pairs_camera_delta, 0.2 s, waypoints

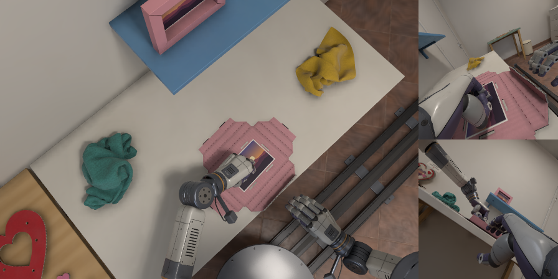R 255 217 1027, -64 -40 65, -40 -54 -74, 58, tips 15 11 125, 21 84 126, 4 85 126, -13 85 122, -28 87 110. L 124 104 1029, 41 15 90, -64 75 16, 0, tips 21 -44 80, 16 -57 127, 6 -44 74, -10 -40 66, -23 -39 60. Base. Camera 1816, 0 -24 -97

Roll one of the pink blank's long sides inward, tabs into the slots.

R: position x=+11 y=+8 z=-2 rotation rx=-1.0 ry=+1.0 rz=-2.3 grip=+1 thumb thumb_x=+0 thumb_y=-1 thumb_z=+0 index index_x=+0 index_y=+0 index_z=+0 middle middle_x=+0 middle_y=-1 middle_z=+0 ring ring_x=+0 ring_y=+0 ring_z=+0 little little_x=+0 little_y=-1 little_z=+0 | L: position x=+9 y=+10 z=+2 rotation rx=-0.4 ry=-0.1 rz=+0.1 thumb thumb_x=+0 thumb_y=+0 thumb_z=+0 index index_x=-2 index_y=-4 index_z=+1 middle middle_x=+0 middle_y=+0 middle_z=+0 ring ring_x=+0 ring_y=+0 ring_z=+0 little little_x=+0 little_y=+0 little_z=+1 | base forward=+0 left=+0 turn_left=+0.0
